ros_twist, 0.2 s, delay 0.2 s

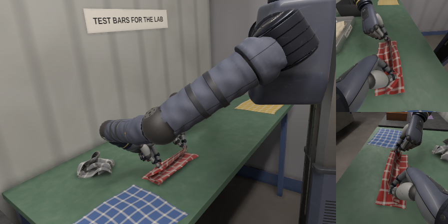R 392 -122 58, -52 19 -83, 51 85 -12, 0, tips 13 49 123, 16 58 125, 7 46 63, -10 42 56, -22 42 51. L 462 62 60, -52 20 -83, 18 98 12, 0, tips 18 -52 122, 15 -63 125, 6 -45 63, -10 -43 56, -22 -42 51. Base. Camera 156 809 530, 29 -90 -31, -96 -28 -9

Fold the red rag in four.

right_twist: {linear: {x: 0.000, y: 0.000, z: 0.000}, angular: {x: 0.00, y: 0.00, z: 0.00}}
right_gripper: {position: 0.000}
right_thumb: {thumb_x: 0.000, thumb_y: 0.000, thumb_z: 0.000}
right_index: {index_x: 0.000, index_y: 0.000, index_z: 0.000}
right_middle: {middle_x: 0.000, middle_y: 0.000, middle_z: 0.000}
right_ring: {ring_x: 0.000, ring_y: 0.000, ring_z: 0.000}
right_little: {little_x: 0.000, little_y: 0.000, little_z: 0.000}
left_twist: {linear: {x: 0.000, y: 0.000, z: 0.000}, angular: {x: 0.00, y: 0.00, z: 0.00}}
left_gripper: {position: 0.001}
left_thumb: {thumb_x: 0.000, thumb_y: 0.000, thumb_z: 0.000}
left_index: {index_x: 0.000, index_y: 0.000, index_z: 0.000}
left_middle: {middle_x: 0.000, middle_y: 0.000, middle_z: 0.000}
left_ring: {ring_x: 0.000, ring_y: 0.000, ring_z: 0.000}
left_little: {little_x: 0.000, little_y: 0.000, little_z: 0.000}
cmd_vel: {linear: {x: 0.000, y: 0.000}, angular: {z: 0.00}}
